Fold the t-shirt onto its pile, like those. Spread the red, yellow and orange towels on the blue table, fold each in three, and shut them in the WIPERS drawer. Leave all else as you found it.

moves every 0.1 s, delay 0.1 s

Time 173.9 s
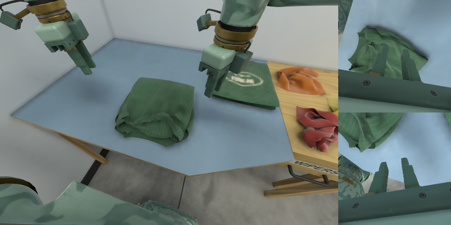C553 R530562313499600500573501568026e589503272 L441559333508600497494503600026e381512287 E517553

L486497500500493501500e495498491
L483497500500491500500e493502490
L481498500500490500500e491504488
L479499499500489499500e491505487
R500499500 L478500499500488499500e491506487
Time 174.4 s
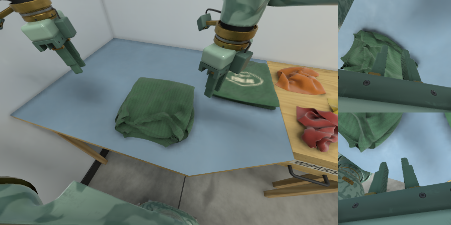C553 R530562313499600500573501568026e590503272 L432558333508600500479502598026e378513282 E517553

L478501498499487499500e491507487
L479502497499487498500e491509487
L480504497499487498500e491513488
L482506497498487497500e492514490
L484508497497487496500e492516490
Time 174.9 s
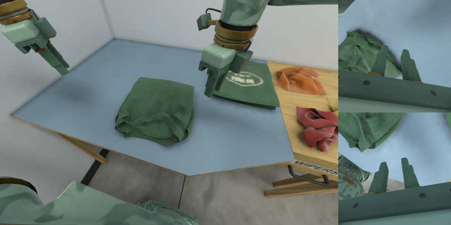C553 R530561313499600500573501568026e589503272 L421558332512599501456504590026e372519274 E517553

L487509497497488496500
L492510498496489496500
L496511499496490497500e497519500
L500512500496491497500e499520504
L503511501496492497500e500519507
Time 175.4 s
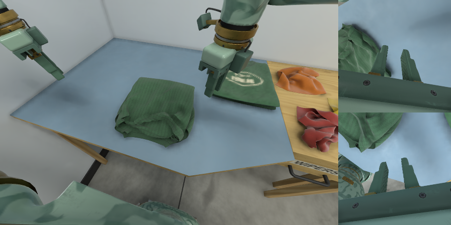C553 R530561313499600500573501568026e589503272 L415564332520598499438513577026e369529272 E517553

L507511502496494497500e502518510
L511509504497495498500e504518513
L513507505497496500500e506517516
L514504506497497501500e507510517
L516502507498498501500e507503516
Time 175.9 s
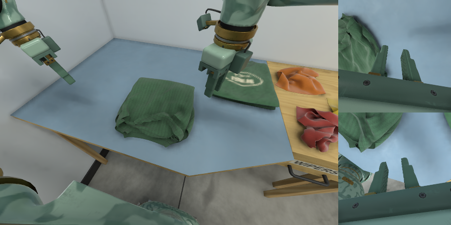C553 R530562313499600500573500568026e589503272 L419569334524597495430521568026e371539278 E517553

L516500507499498502500e509501517
L515497507499498504500e510499518
L514496507500499505500e510496517
L512494507501499505500e510493516
L510493507501499506500e509491514
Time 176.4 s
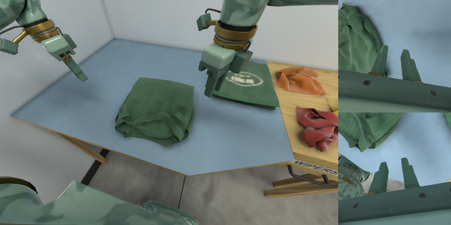C553 R530562313499600500573500568026e589503272 L427569338519598493427519565026e376539287 E517553

L509491507501498506500e509489513
L507490506502498506500e508488510
L505491505502498506500e507488508
L504491504502498505500e507489508
L503492504502499505500e506492507
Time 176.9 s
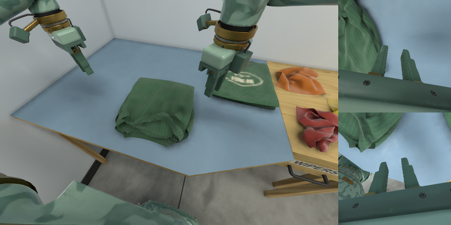C553 R530562314499600500573500568026e589503272 L431566342509600496423509563026e381534294 E517553

L501492504502499505500e505491505
L501493503502498504500e504492504
L500494501502499503500e503492502
L500496501501499502500
hold
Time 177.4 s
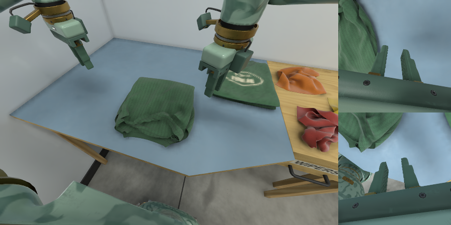C553 R530561313499600500573501568026e589503272 L432562343501600499421501561026e383529296 E517553

hold
hold
R503500497500502500518 L508500496500500500514
R506500495500505500500 L517500492500498500500
R509500494500508500500 L527501488500497500500
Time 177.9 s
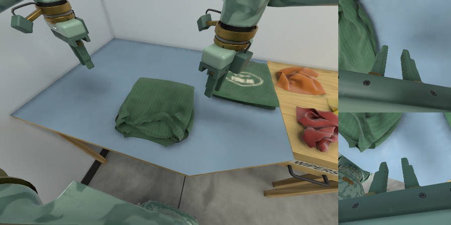C553 R530562313499600500574501567028e590503272 L433562343500600500420500560028e384528296 E517553

R512500493500510500500 L534503485500496500500
R514501491500511499500 L540504482500496500500
R516502491500512499500 L543504480500495499500
R516502491500513500500 L543504479500495499500
R515502491500513500500 L541504479500495499500
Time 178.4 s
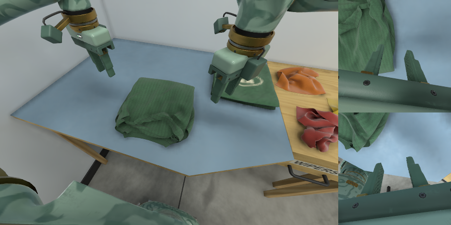C553 R537563309500600500585500552044e596503268 L452563335500600500416500554040e390525303 E517553

R515503491500513500500 L541505480500495499500
R515503491500513500500 L539506480500495500500
R515504492500512500500 L538506479500495500500
R514504492500513499500 L537505479500495499500
R514504492500514499500 L536506480500496499500
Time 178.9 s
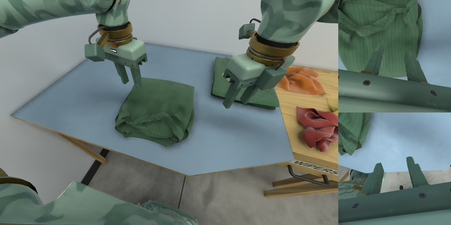C553 R545564305500600500595500530044e604505263 L473567325499600500411499546040e404521311 E517553

R513504493500516500500 L534506480500496499500
R514505493500517500500 L533507479500495499500
R514506493500517500500 L532507479500495499500
R513507493500516500500 L531508479499496499500
R512507494500516500500 L529508480499496499500
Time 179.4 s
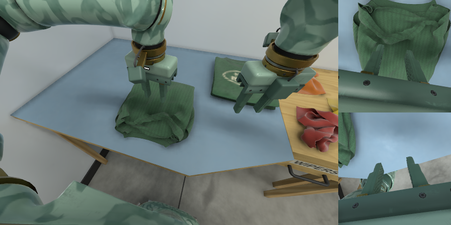C553 R553567301500600500600500500044e611508258 L491571314499600501407499538040e420517317 E517553

R511506495500516500500 L525508481500496499500e527502506
R510506495500514500500 L522507483500496499500
R507505496500510499500 L517505487500497499500
R505503497500507499500 L511503490
R502501498500504500500 L505502494
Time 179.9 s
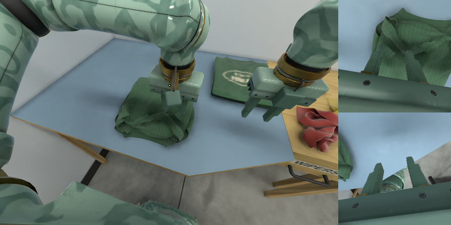C553 R558571299500600500596500474044e615510254 L504574305500600500405499531040e434517320 E517553

L501501498500500500500
hold
hold
L500504498499500498520
L500511495499500497500
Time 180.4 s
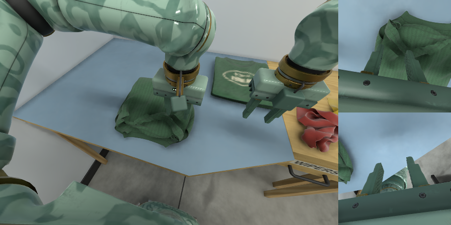C553 R559571299500600500595500470044e616511254 L506575303500600500405500530045e436517320 E517553

L499519492498499496500
L498524492498499494500
L499529493498500493500
L499532495498500494500
L500531496499500496500
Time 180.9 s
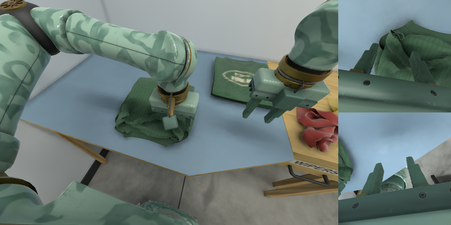C553 R559571299500600500595500470044e616511254 L505588300510599497405510530060e432527322 E517553

L500528497e498526501
L500521498
L500515499
L500508500
hold
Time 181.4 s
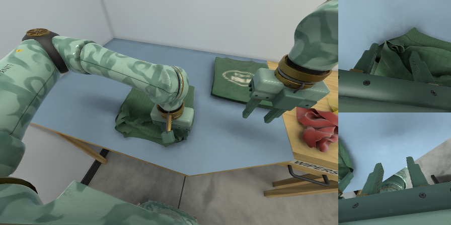C553 R559571299500600500595500470044e616511254 L505600299512599496405513529060e431539323 E517553

hold
L500499499
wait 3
L500500500500500500460
L500500500500500500460
L500499499500500500460
